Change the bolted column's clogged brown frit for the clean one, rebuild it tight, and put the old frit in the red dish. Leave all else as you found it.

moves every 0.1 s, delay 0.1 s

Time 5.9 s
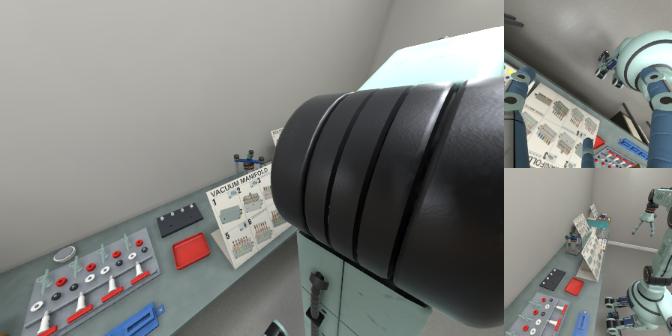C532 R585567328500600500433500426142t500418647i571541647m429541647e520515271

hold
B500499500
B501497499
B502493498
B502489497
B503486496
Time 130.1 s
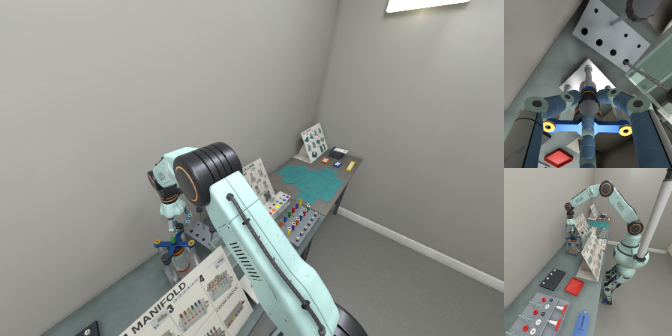C532 R423647370500600500589500455026t500480646i518511647m480511647e480545318

R500499500500447500500t500511495i483489491m518491492
R500499500500445500500t500511495
R500499500500445500500m517493492
R500499500500445500500i485491492
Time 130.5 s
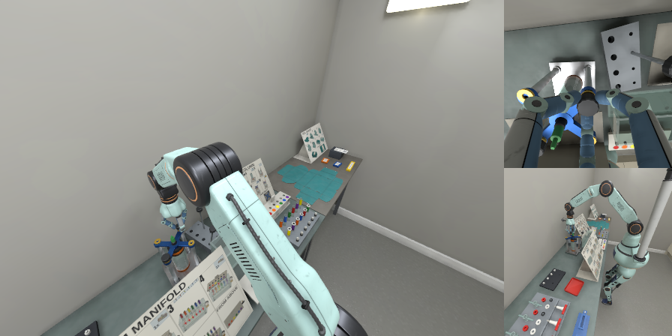C532 R423647370500600500595500531023t500481646i516510646m481509646e480545318

R500499501500445500500
R500499501500445500500
R500499501500445501500
R500499501500445501500
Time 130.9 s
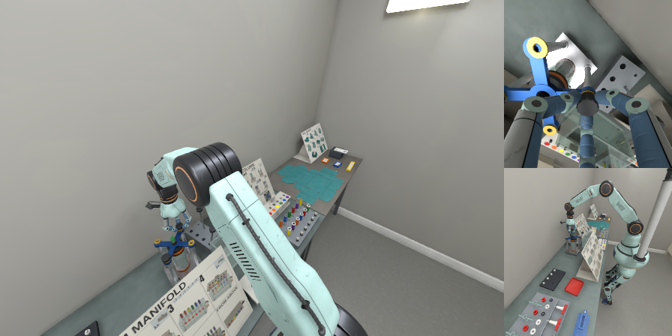C532 R423646370500600500540500591024t500481646i516510646m481509646e480545318

R500499501500445500500
R500499501500445500500i485491492m518495492
R500499501500445500500
R500499502500445500500
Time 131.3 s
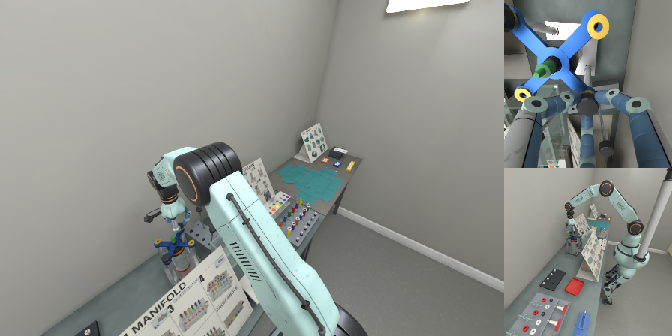C532 R423646370500600500460500592024t500480646i517509646m482509646e480545318

R500499502500445500500
R499499502500445500500
R499500501500445501500
R499500501500446501500t500513494i483492491m515494492
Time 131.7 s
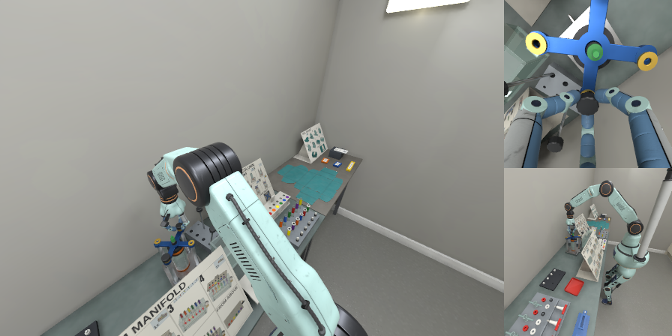C532 R423646370500600500405501532023t500480646i518508646m483509646e480545318

R499499501500445500500
R499499501501445500500
R499499501501445500500
R499499501500445500500
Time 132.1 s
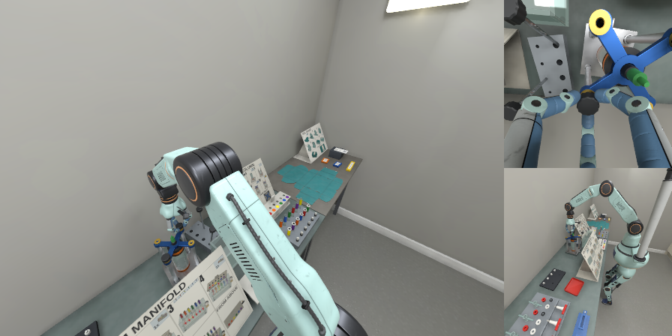C532 R423646370500600500412500452023t500480646i518508647m483510646e480545318

R499499501500445500500
R499500501500445500500
R499500501500445500500
R499500500500445501500t500511495i482493491m514492493
